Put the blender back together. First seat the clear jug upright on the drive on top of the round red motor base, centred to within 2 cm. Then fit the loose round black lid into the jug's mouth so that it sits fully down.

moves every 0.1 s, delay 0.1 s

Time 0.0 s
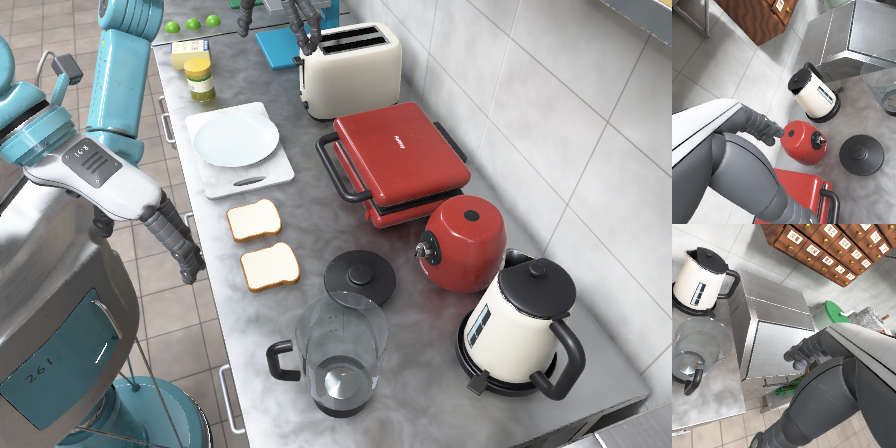C548 R446607337500600500591500458096t515488623i521606624m504606625e385593295 L471603439500600500409500542096t515512623i521394624m504394625e406607469

hold
L501504495500501500500t500494501i500506501m500506500
L503510487500504500500t500489501i500511501m500512500
L506517478499506500500t500489501i500512501m500512500
L508523470499508499500t500488500i500512500m500512500
L509528464499510499500t500488500i500511500m500512500
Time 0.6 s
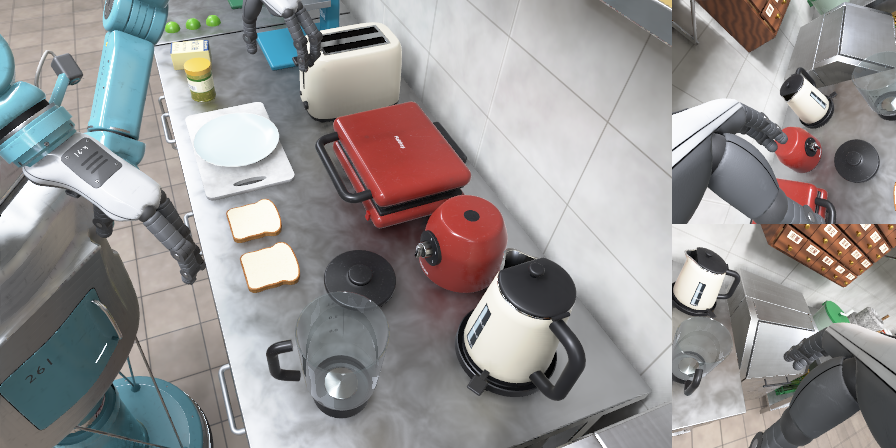C548 R446607337500600500591500459096t515488623i521606624m504606625e385593295 L473608432500600500412500547080t515501624i521407626m504406625e407609470

L510531459499511499500t500488500i500511500m500512500
L511533457499512500500t500496500i500501500m500501500
L511534456499512500500t500486499i500508499m500504499
L511534456499512499500t500497500i500503500m500504500
L511534456498512499500t500493500i500506500m500505500
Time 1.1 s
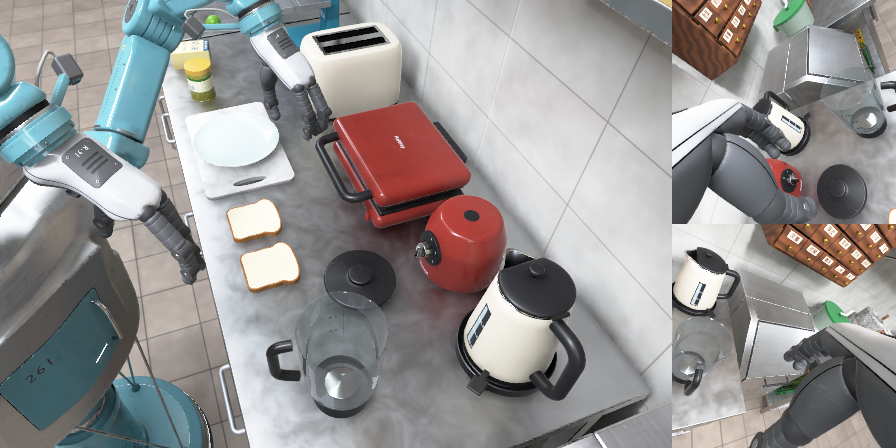C548 R446607337500600500591500459096t515488623i521606624m504606625e385593295 L479625411501600499423501564052t515485624i521419625m504417625e414612471

L511534456498512499500t501484497i500512498m500509499
L511534456498512499500t500502500i500499500m500501500
L511535456499512499500i500496500
L511535457499512499500
L511536458499512499500
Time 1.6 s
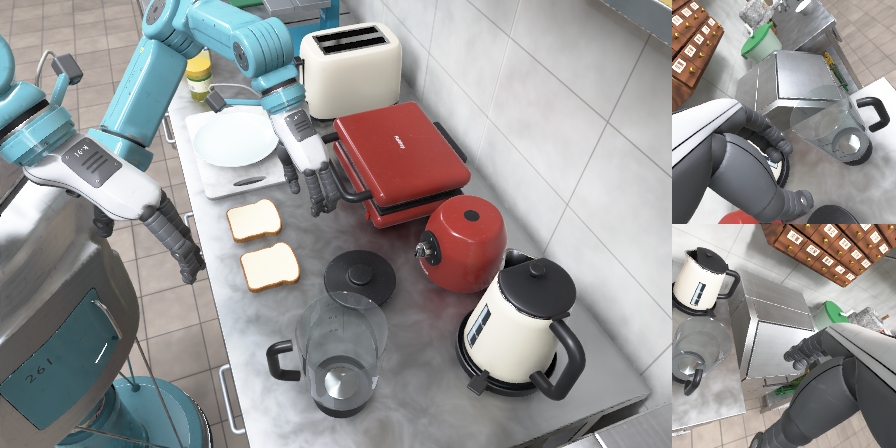C548 R446607337500600500591500459096t515488623i521606624m504606625e385593295 L485643388502600497439503579047t515483624i521422625m504421625e426611465

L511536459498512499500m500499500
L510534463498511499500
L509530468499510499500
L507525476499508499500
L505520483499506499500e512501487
